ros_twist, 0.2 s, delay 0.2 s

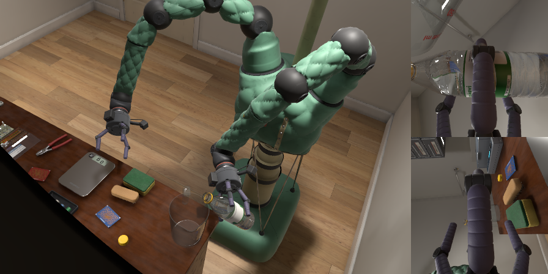R 590 -402 128, 83 56 -9, 22 -46 -86, 102. L 593 50 133, 81 59 0, -15 21 -97, 83. Camera 1156 185 1034, -63 -29 -72, -49 87 8

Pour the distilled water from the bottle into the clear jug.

right_twist: {linear: {x: 0.000, y: 0.000, z: 0.000}, angular: {x: 0.00, y: 0.00, z: 0.00}}
right_gripper: {position: 0.102}
left_twist: {linear: {x: -0.008, y: 0.009, z: 0.042}, angular: {x: 0.52, y: 0.35, z: 0.00}}
left_gripper: {position: 0.073}
